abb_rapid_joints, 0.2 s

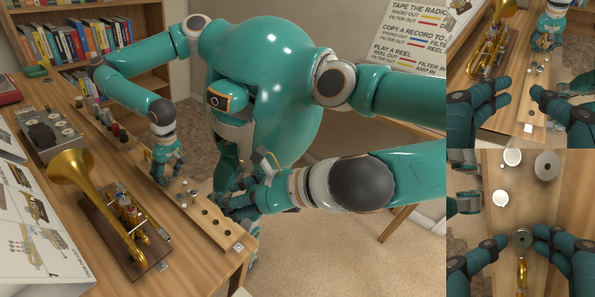R joints 74 42 -74 125 70 -90 92, 311 -70 839, 1 -1 -100, 100 8 1, 29, tips 0 -24 145, 12 22 146, -12 23 147. L joints 34 103 -28 126 -38 46 -152, 355 211 1034, 13 -76 -64, -98 -18 1, 21, tips 0 19 146, 12 -19 147, -12 -18 146. Torso joints 474. Base. Camera 599 397 1397, -58 -51 -63, -69 72 6
T_ROB_R: MoveAbsJ [73.8,42.1,-74.4,124.8,69.9,-89.9,92.2], vmax, fine, tool0;
T_ROB_R: g_MoveTo 29.4;
T_ROB_R: Set_thumb [0.0,-23.8,145.2];
T_ROB_R: Set_index [11.5,22.4,146.4];
T_ROB_R: Set_middle [-11.5,23.0,146.6];
T_ROB_L: MoveAbsJ [34.3,102.9,-28.1,126.2,-38.2,45.6,-152.2], vmax, fine, tool0;
T_ROB_L: g_MoveTo 20.8;
T_ROB_L: Set_thumb [0.0,19.5,145.8];
T_ROB_L: Set_index [11.5,-18.5,146.6];
T_ROB_L: Set_middle [-11.5,-18.4,146.1];
Set_torso [474.3];
Set_base [0.0,0.0,0.0];

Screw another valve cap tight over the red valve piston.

T_ROB_R: MoveAbsJ [73.7,42.1,-74.5,124.8,69.7,-89.9,92.2], vmax, fine, tool0;
T_ROB_R: g_MoveTo 25.8;
T_ROB_R: Set_thumb [0.0,-20.8,145.2];
T_ROB_R: Set_index [11.5,18.4,146.4];
T_ROB_R: Set_middle [-11.5,19.0,146.6];
T_ROB_L: MoveAbsJ [34.3,102.8,-28.1,126.2,-38.2,45.6,-152.2], vmax, fine, tool0;
T_ROB_L: g_MoveTo 21.1;
T_ROB_L: Set_index [11.5,-18.8,146.5];
T_ROB_L: Set_middle [-11.5,-18.5,146.1];
